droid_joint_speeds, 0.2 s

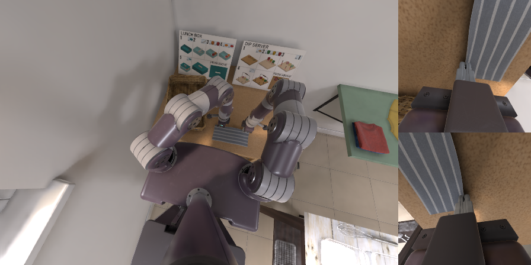R joints 3 58 33 82 -1 6 -93, 421 -211 824, 1 0 -100, 100 1 1, 2. L joints -32 66 24 72 0 17 -56, 415 -36 824, 0 0 -100, -100 -1 0, 2. Torso joints 844. Base. Camera -2 12 1693, 35 9 -93, 25 -97 0

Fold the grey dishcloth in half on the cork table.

[0.00, 0.03, -0.03, -0.04, 0.05, 0.06, -0.05, 0.64, 0.02, 0.03, -0.03, -0.05, 0.00, 0.05, -0.01, 0.64, 0.000, 0.000, 0.000, 0.00]
